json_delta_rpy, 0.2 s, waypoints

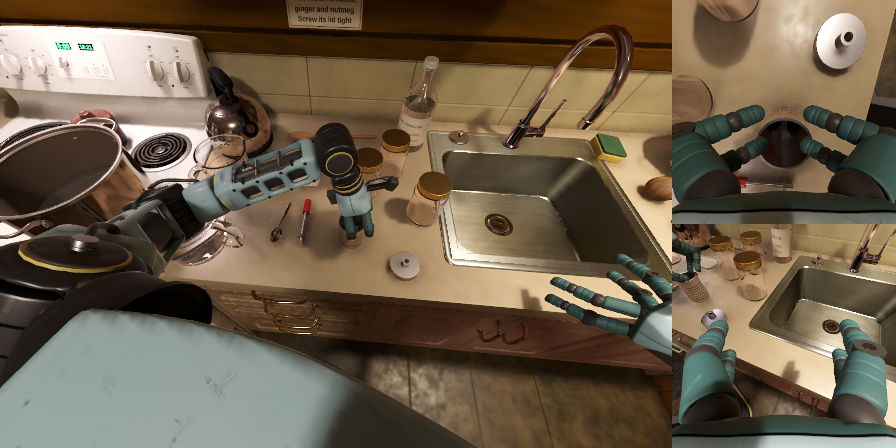R 449 -270 163, 63 62 -47, 71 -71 0, 112, tips 19 -66 131, 19 66 131, -19 66 131, -19 -66 131. L 449 127 72, 13 -26 -96, -90 -44 0, 33, tips 19 24 109, 19 -25 110, -19 -24 109, -19 24 109. Base. Head 27 56. Camera 115 31 577, 49 25 -83, 45 -89 0

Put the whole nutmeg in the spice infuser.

{"right": {"position": {"x": 0.2, "y": 0.2, "z": 0.0}, "thumb": {"thumb_x": 0.0, "thumb_y": 0.1, "thumb_z": 0.0}, "index": {"index_x": 0.0, "index_y": -0.2, "index_z": 0.1}, "middle": {"middle_x": 0.0, "middle_y": -0.2, "middle_z": 0.1}, "ring": {"ring_x": 0.0, "ring_y": 0.2, "ring_z": 0.1}}, "left": {"position": {"x": -0.5, "y": -0.9, "z": 1.5}, "rotation": {"roll": -0.1, "pitch": 0.0, "yaw": 0.0}, "thumb": {"thumb_x": 0.0, "thumb_y": -0.1, "thumb_z": -0.1}, "index": {"index_x": 0.0, "index_y": -0.2, "index_z": -0.1}, "middle": {"middle_x": 0.0, "middle_y": -3.0, "middle_z": 1.0}, "ring": {"ring_x": 0.0, "ring_y": 0.8, "ring_z": 0.2}}, "base": {"forward": 0.0, "left": -0.1, "turn_left": 0.0}}
